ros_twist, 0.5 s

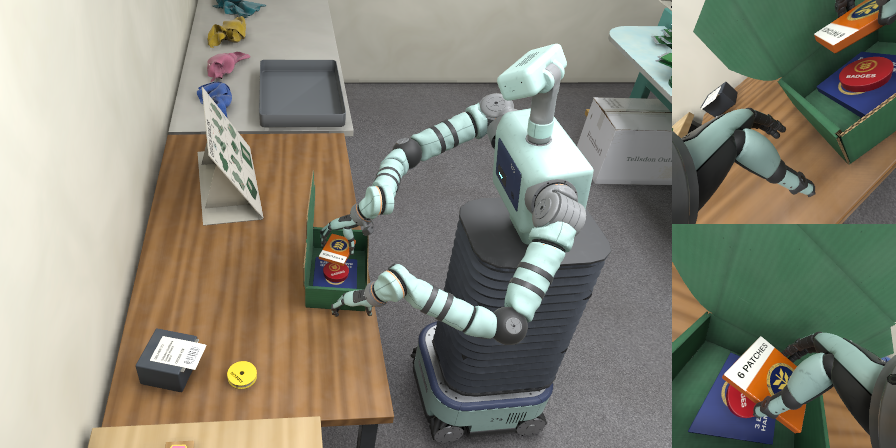R 595 76 120, 6 12 -99, 88 -47 0, 70, tips 13 -3 105, 18 80 106, 3 81 105. L 573 261 54, -4 -21 -98, -98 17 0, 75, tips 13 4 105, 18 -83 105, 3 -83 105. Base. Camera 807 1341 1292, -12 -75 -65, -99 12 4

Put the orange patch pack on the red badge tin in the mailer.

right_twist: {linear: {x: 0.001, y: 0.001, z: -0.065}, angular: {x: 0.00, y: 0.00, z: 0.00}}
right_gripper: {position: 0.055}
right_thumb: {thumb_x: 0.000, thumb_y: 0.000, thumb_z: 0.000}
right_index: {index_x: 0.000, index_y: 0.000, index_z: 0.000}
right_middle: {middle_x: 0.000, middle_y: 0.000, middle_z: 0.000}
left_twist: {linear: {x: 0.000, y: 0.000, z: 0.000}, angular: {x: 0.00, y: 0.00, z: 0.00}}
left_gripper: {position: 0.074}
left_thumb: {thumb_x: 0.000, thumb_y: 0.000, thumb_z: 0.000}
left_index: {index_x: 0.000, index_y: 0.000, index_z: 0.000}
left_middle: {middle_x: 0.000, middle_y: 0.000, middle_z: 0.000}
cmd_vel: {linear: {x: 0.000, y: 0.000}, angular: {z: 0.000}}
